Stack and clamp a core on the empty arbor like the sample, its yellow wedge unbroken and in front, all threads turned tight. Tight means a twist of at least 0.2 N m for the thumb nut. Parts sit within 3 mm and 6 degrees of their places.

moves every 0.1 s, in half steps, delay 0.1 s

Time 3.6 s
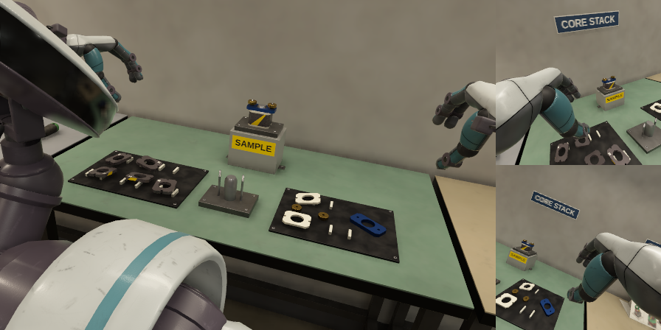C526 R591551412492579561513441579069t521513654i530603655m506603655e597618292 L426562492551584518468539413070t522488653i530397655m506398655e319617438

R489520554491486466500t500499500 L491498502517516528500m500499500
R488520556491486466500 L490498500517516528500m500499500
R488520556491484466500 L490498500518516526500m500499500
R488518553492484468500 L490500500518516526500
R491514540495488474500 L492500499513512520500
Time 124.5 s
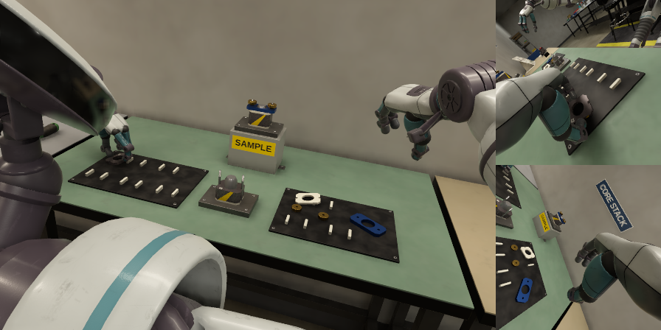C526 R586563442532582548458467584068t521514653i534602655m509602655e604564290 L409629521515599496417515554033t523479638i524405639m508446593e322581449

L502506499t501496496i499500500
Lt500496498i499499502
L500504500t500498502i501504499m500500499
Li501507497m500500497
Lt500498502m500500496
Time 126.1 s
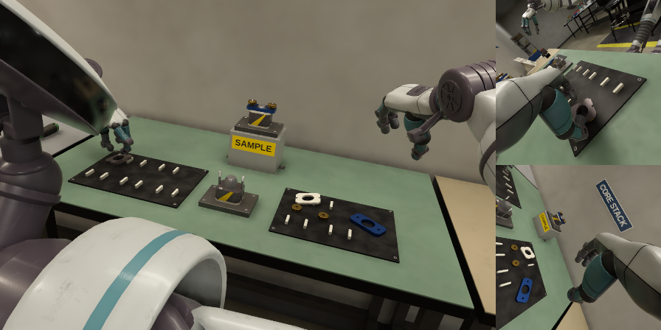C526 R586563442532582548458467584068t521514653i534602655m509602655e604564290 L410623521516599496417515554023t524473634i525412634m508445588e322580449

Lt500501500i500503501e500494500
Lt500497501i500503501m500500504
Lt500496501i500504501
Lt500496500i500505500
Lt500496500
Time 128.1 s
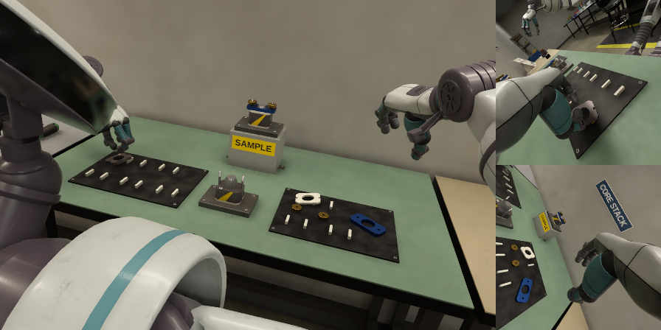C526 R586563442532582548457467584068t521514653i534602655m509602655e604564290 L410623520515599495418515555006t524460633i527423635m508446593e323578449

L520516487497502505500
L517516489495502504500
L511518491497502502500
L506520495
L503522498
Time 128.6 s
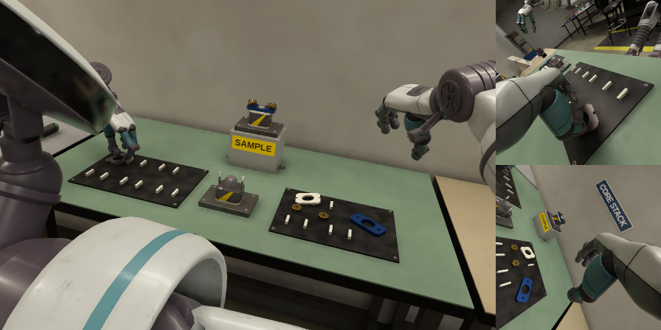C526 R586563442532582548458467584068t521514653i534602655m509602655e604564290 L415627517511599492418514556010t524463634i526420635m508446593e325580451

L500520500
L500518500
L500514500
L500510500
hold
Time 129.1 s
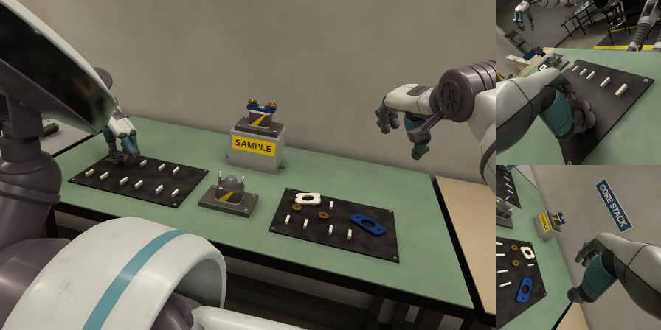C526 R586563442532582548457467584068t521514653i534602655m509602655e604564290 L415630517511599493418513556010t524463633i526420635m508446593e325582451

Lt500501500
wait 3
L501506502t500500501i500501500e501494502
L500504503t500496501i500504500e501494502
L500504503i501505500
L501504504t500496500i501505500
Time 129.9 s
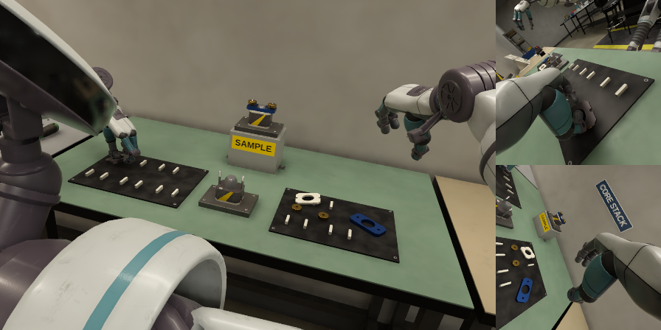C526 R586563442532582548458467584068t521514653i534602655m509602655e604564290 L415630517511599493418513556009t524462633i526421635m508446593e325580451

Lt500497500i501505500
Li500505500
L500504500t499498500i500505500
Lt500497500i500500499
L500504500t500496500
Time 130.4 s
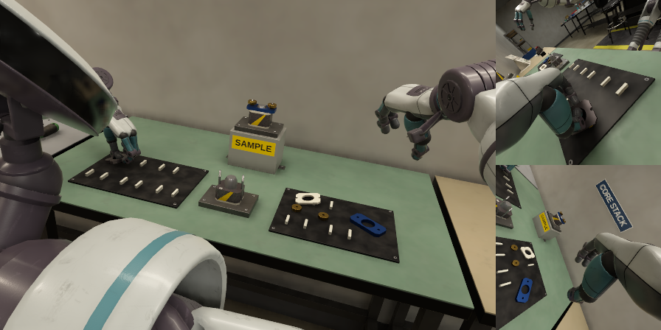C526 R586563442532582548458467584068t521514653i534602655m509602655e604564290 L415631518511599493418513556000t524458633i527428636m508446593e326581451

Lt500498499i501504498
Lt501492496i502511496m500500497
Lt502487492i503516492m500501496
Lt502485492i503516491
Lt502484492i503516491m500500496
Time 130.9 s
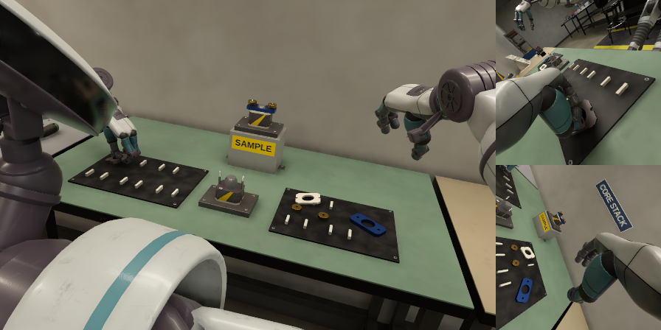C526 R586563442532582548458467584068t521514653i534602655m509602655e604564290 L415631517511599493418513556000t524456632i528430635m508446590e326581451

Lm500500496
L500500500m500500496
L500496500m500500496
L500488500
L500480500i503515492m500500496
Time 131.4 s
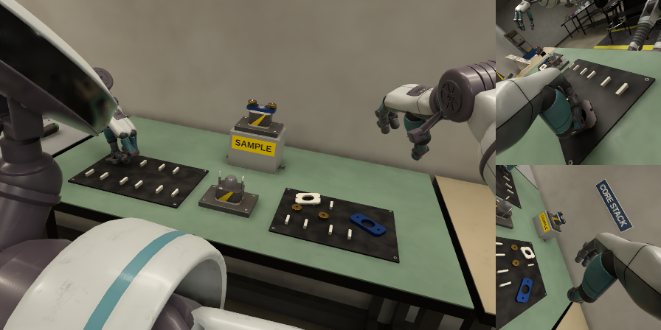C526 R586563442532582548457467584068t521514653i534602655m509602655e604564290 L415630517511599492418514556000t524455632i527431635m509446584e326581451

L500472500
L500470500m500499497
L500474500
L500480500
hold
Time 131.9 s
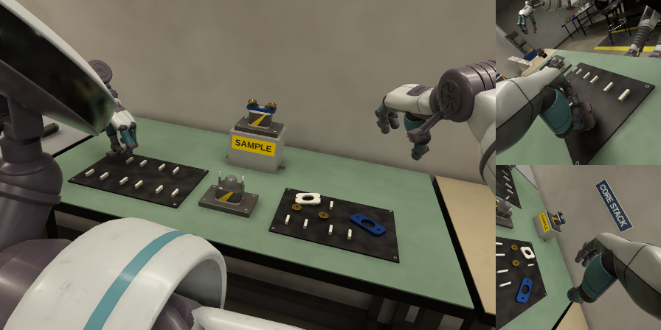C526 R586563442532582548458467584068t521514653i534602655m509602655e604564290 L415624517512599492418514556000t523455632i528431635m509445580e326579451

L500496500
hold
hold
L502498496498494501500
L503500495500486503500
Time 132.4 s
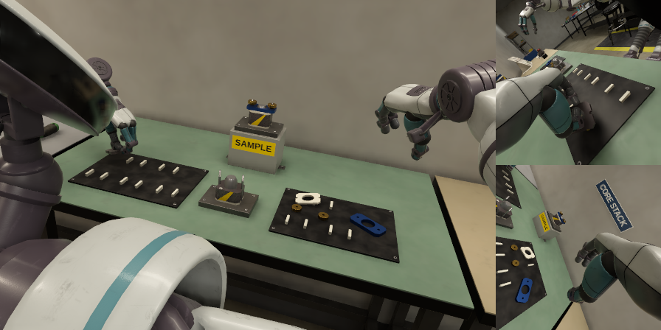C526 R586563442532582548458467584068t521514653i534602655m509602655e604564290 L415623517512599492418514556000t523455632i528431635m509445580e326579451

L505500491500476503500e471490482
L507500487500468503500
L508498484499464506500
L508498484499464506500
L508498484500464503500
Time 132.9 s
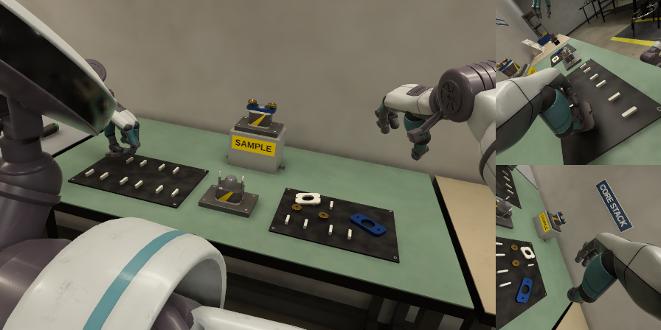C526 R586563442532582548457467584068t521514653i534602655m509602655e604564290 L417623515509599493406511533000t523455632i528431635m509445580e319577447

L508500484500462503500t505484492m500499499
L509500483498462504500
L509500483498462504500e471486477
L509500485501464504500e470484475
L509498485501464504500e475484479
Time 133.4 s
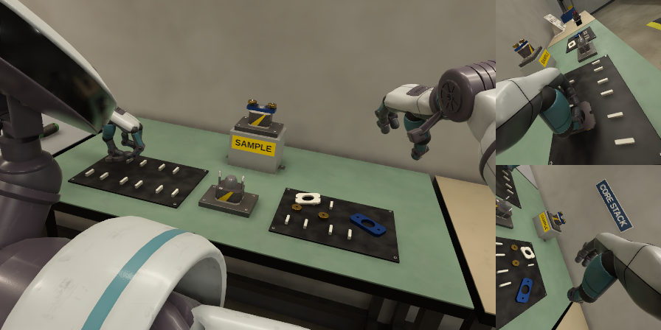C526 R586563442532582548457467584068t521514653i534602655m509602655e604564290 L419624511507600494400507500000t524455633i528431635m508444579e310575440

L508502484498462504500e477492480
L509498485500462503500e481484482
L508502484499464506500e482488484
L509496485501464504500e487486487
L510502484499462506500
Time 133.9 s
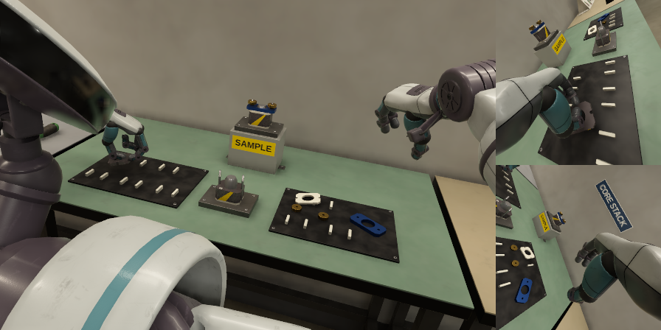C526 R586563442532582548457467584068t521514653i534602655m509602655e604564290 L421624507504600495406502467000t524455633i528431635m508444579e305571435

L510498484499462506500
L509500485499464506500
L509502485499464506500
L509502485499464506500
L509500485499464506500
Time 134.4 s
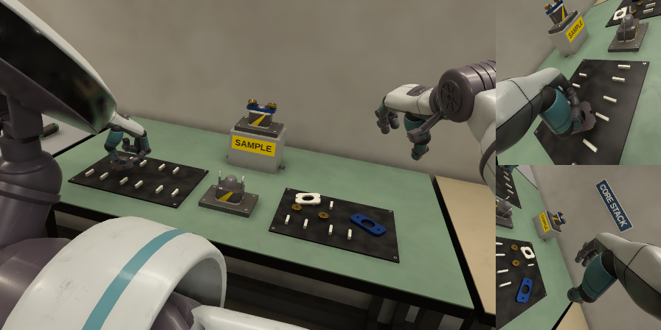C526 R586563442532582548457467584068t521514653i534602655m509602655e604564290 L424624503502600495422498437000t524455633i528431635m508444579e303569434

L509500485499462506500e508484507
L510500484499462506500
L510498484499464506500
L509498485499464506500
L510500487499464506500
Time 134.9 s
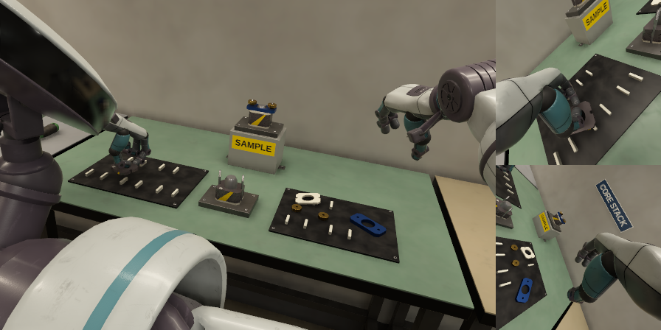C526 R586563442532582548458467584068t521514653i534602655m509602655e604564290 L426625499500600493447494415000t524455633i528431635m508444579e305567435

L509500485499464506500
L510500484498464507500e533484525
L509500485498464507500e535482525
L510502487498468507500e533484525
L507506489499472506500t505484491
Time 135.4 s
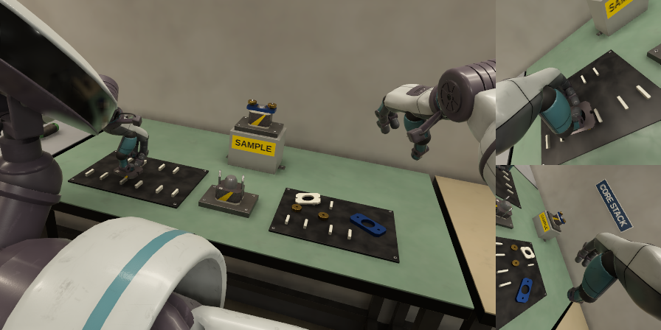C526 R586563442532582548458467584068t521514653i534602655m509602655e604564290 L428625495498600491478491403000t524455633i528431635m508444579e312564441

L504510492498482504500
L502516496500492503500
L502518499
L502518499
L500514500498500501500
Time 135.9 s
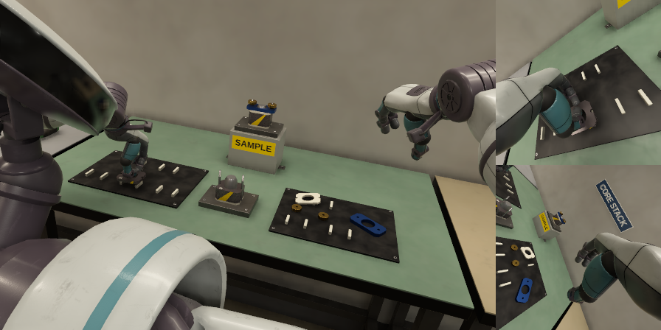C526 R586563442532582548457467584068t521514653i534602655m509602655e604564290 L429629494497600491489491401000t525455633i528431635m508444579e316564444

L500510500
L500504500
hold
hold
L500500500t502492496i501507496
Lt500499500i500501500
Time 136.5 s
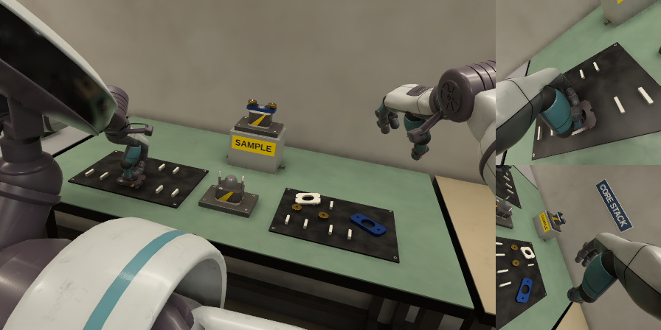C526 R586563442532582548457467584068t521514653i534602655m509602655e604564290 L429631494496599490489490401000t525455633i528431635m508444579e316565444

Lt500501500i500499500
hold
Lt500501499i500500499
Li500500499
Lt501505500i500495499m500500501
Lt500506501i499492500m500501506
Li499493500m500500507
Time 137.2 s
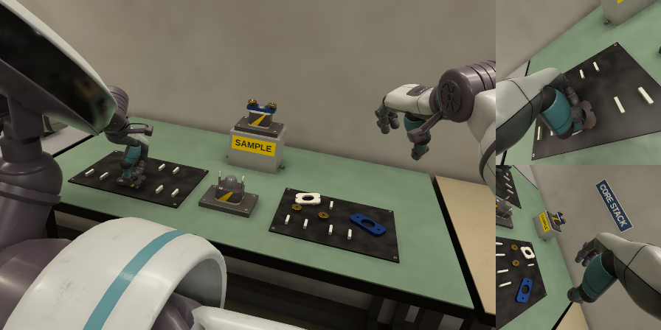C526 R586563442532582548458467584068t521514653i534602655m509602655e604564290 L429631494496599490489490401003t525459632i527428635m508444579e316565444

Lt499501500i499497500m500500507
Lt499498500m500500507
Lm500501506
L501498502m500501505
L500498503m500500502
